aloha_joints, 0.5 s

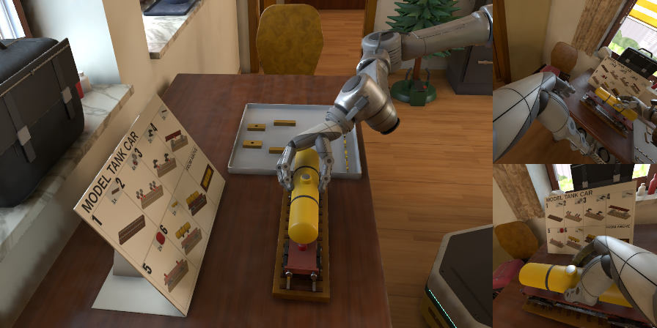R joints 75 29 -70 83 32 -56 122, 818 75 146, 26 64 -72, 92 -39 -1, 47, tips 13 17 134, 25 78 135, 7 83 136, -11 82 131. L joints -52 101 55 135 72 -30 109, 532 351 291, 31 -76 -57, -88 -45 12, 104, tips 9 10 133, 25 -112 135, 6 -113 135, -11 -113 131. Torso joints 576. Base. Camera 1066 740 707, -15 -80 -58, -97 22 -5
[-0.907, 1.765, 0.956, 2.361, 1.259, -0.520, 1.905, 1.00, 0.009, 0.010, 0.133, 0.025, -0.112, 0.135, 0.006, -0.113, 0.135, -0.011, -0.113, 0.131, 1.306, 0.497, -1.226, 1.454, 0.561, -0.971, 2.134, 0.45, 0.013, 0.017, 0.134, 0.025, 0.078, 0.135, 0.007, 0.083, 0.136, -0.011, 0.082, 0.131, 0.576, 0.000, 0.000, 0.000]

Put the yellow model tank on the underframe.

[-0.907, 1.765, 0.956, 2.361, 1.258, -0.520, 1.906, 1.00, 0.009, 0.010, 0.133, 0.025, -0.112, 0.135, 0.006, -0.113, 0.135, -0.011, -0.113, 0.131, 1.290, 0.492, -1.227, 1.450, 0.542, -0.964, 2.139, 0.31, 0.016, 0.048, 0.127, 0.023, 0.061, 0.132, 0.006, 0.073, 0.133, -0.011, 0.078, 0.131, 0.576, 0.000, 0.000, 0.000]
